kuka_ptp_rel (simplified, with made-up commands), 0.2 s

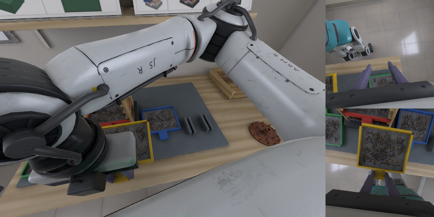R joints 103 -1 -83 116 -75 91 126, 226 56 131, -1 -2 -100, -15 -99 2, 35. L joints 129 75 -111 124 -63 110 42, 279 339 170, -24 4 -97, 14 99 0, 62. Torso joints 367. Base. Camera 143 -26 452, 61 -22 -76, -33 -94 0

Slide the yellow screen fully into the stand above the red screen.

R: PTP_REL {A1 0.26, A2 -5.83, A3 -0.84, A4 -9.90, A5 -0.77, A6 0.33, A7 -4.12}
R: GRIP(25.4)
L: PTP_REL {A1 0.02, A2 -0.04, A3 0.01, A4 0.03, A5 0.04, A6 -0.01, A7 0.07}
